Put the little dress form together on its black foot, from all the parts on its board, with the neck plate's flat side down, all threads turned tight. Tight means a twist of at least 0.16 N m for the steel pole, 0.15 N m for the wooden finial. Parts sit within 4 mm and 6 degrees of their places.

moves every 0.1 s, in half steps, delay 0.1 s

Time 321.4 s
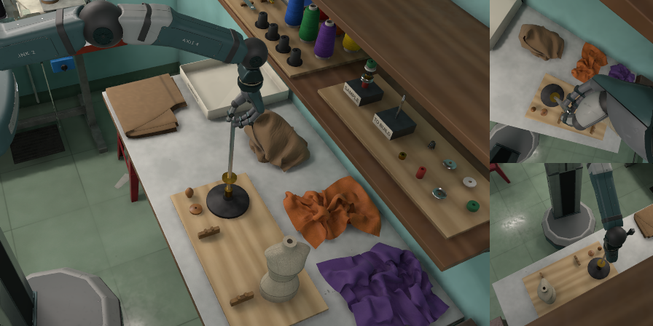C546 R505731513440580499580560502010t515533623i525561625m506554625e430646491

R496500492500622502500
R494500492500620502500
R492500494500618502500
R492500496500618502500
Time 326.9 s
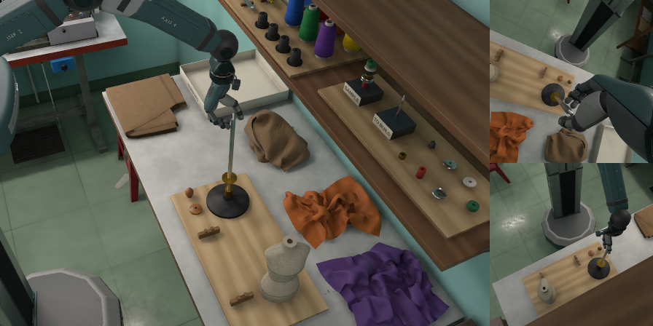C546 R504731513560580504420560495028t515525625i524568626m506569625e422627494

R500500500500500502500t500506500i500494500m500495500
Rt500505500i500494500m500494500
Rt500500499m500494500
Ri500499499m500494499
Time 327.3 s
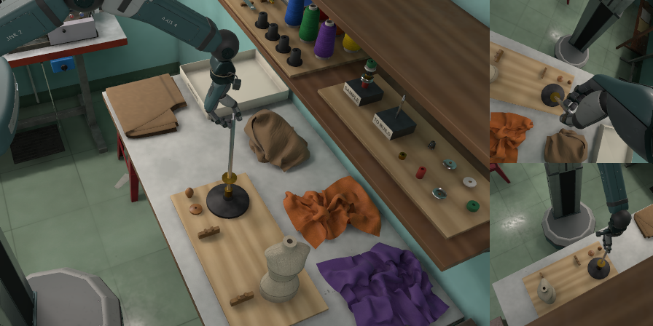C546 R504731513560580503420560495017t515531625i524562626m506563626e422627494

R500502500t500500499m500493499
Rm500493499
Rt500500501m500493499
Rm500492499
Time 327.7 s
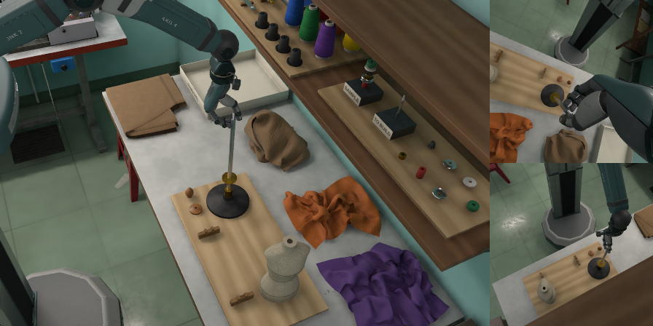C546 R504731513560580503420560495016t515529624i524562625m506559627e422627494

Ri499500500m500493499
R500500500500508500500t500506498i499499500m500497498
R502500502500546500500t501511497i499496499m500496497
R504500506500586500500t501516495i499494498m500495496
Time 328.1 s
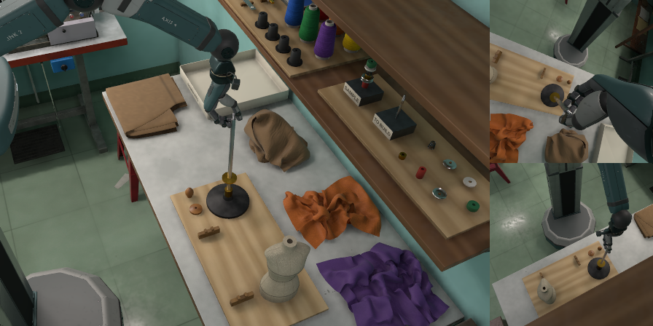C546 R504731513560580500420560499014t515529625i524562625m506556626e422628494

R504500508500608498500t501513496i499494498m500493496
R504500508500614498500t501511497i499493498
R506500506500618498500t502509498
R508500506500620498500
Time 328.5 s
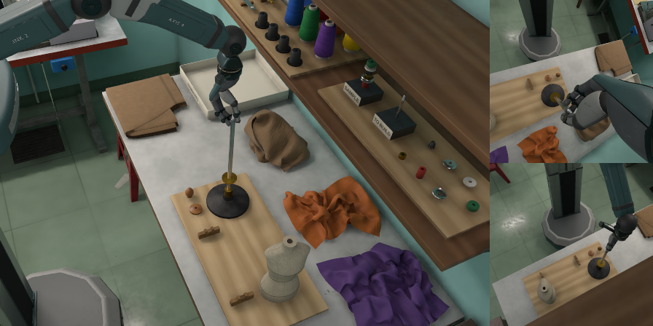C546 R504731513544580459440560554010t515533623i524561625m507556625e424633496

R508500504500620498500
R508500502500620498500
R510500498500622500500
R510500496500624500500
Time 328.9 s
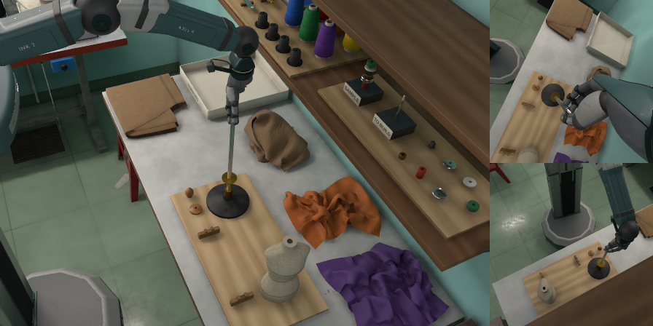C546 R505731513499580440501560580010t515533624i525561625m507555625e428643497

R508502494500624500500
R506502494500626500500
R504502492500626500500
R504500490500626500500
